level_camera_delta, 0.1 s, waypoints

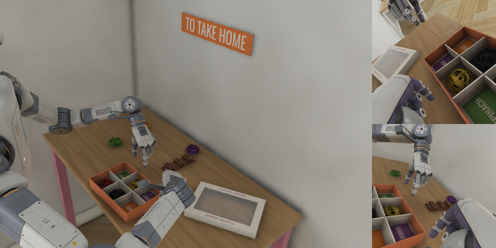R -54 777 858, -27 91 32, 9 -31 95, 5, tips 15 32 125, 15 62 125, 7 43 74, -10 40 66, -22 39 59. L -159 831 1111, -8 100 -5, -59 0 81, 47, tips 15 -4 124, 15 -89 126, 6 -43 74, -10 -40 66, -21 -39 60. Base. Camera 905, 2 51 86, 100 -3 0

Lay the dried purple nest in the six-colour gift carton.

R499500500500501501501t500500500i499500500m500500500r500499499l500500500 L545501535501472499499t500500500i499500500m500500500r500500500l499500500 B500500500
